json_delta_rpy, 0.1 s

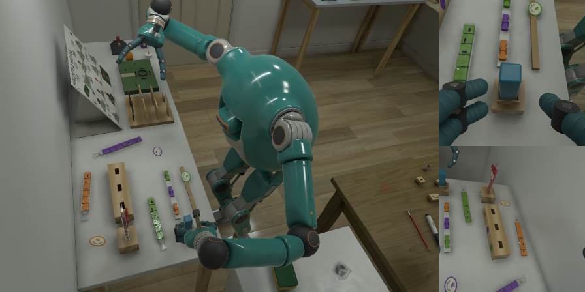R 426 -151 374, 53 66 -52, 84 -36 41, 126, tips 0 -75 146, 12 74 147, -12 74 147. L 441 325 119, -12 -70 -71, -99 15 1, 45, tips 0 33 145, 12 -29 146, -12 -29 146. Base. Camera 688 761 1040, -38 -56 -74, -89 45 11

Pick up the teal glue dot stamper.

{"left": {"position": {"x": 0.1, "y": -5.4, "z": -5.7}, "grip": 0.34, "thumb": {"thumb_x": 0.0, "thumb_y": -3.0, "thumb_z": -0.2}, "index": {"index_x": 0.0, "index_y": 3.7, "index_z": -0.1}, "middle": {"middle_x": 0.0, "middle_y": 3.7, "middle_z": -0.1}}}
